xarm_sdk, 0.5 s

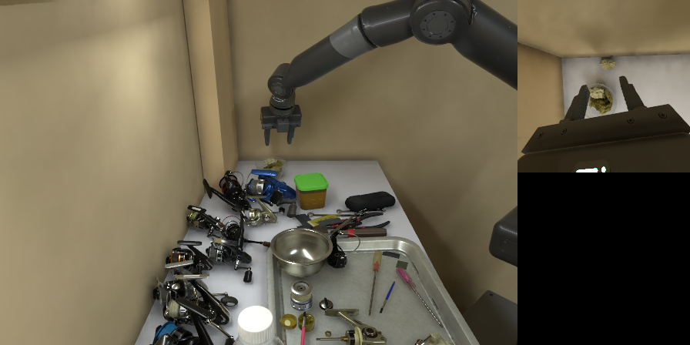R 739 283 860, 39 -22 -89, -53 -85 -2, 57. Camera -125 1036 1295, 71 -56 -43, -63 -78 -5
arm.set_servo_cartesian([739.3, 283.0, 860.5, -178.6, -26.5, -32.3])
arm.set_gripper_position(439)

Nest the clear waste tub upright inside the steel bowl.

arm.set_servo_cartesian([765.7, 255.3, 788.1, -180.4, -28.4, -41.8])
arm.set_gripper_position(481)
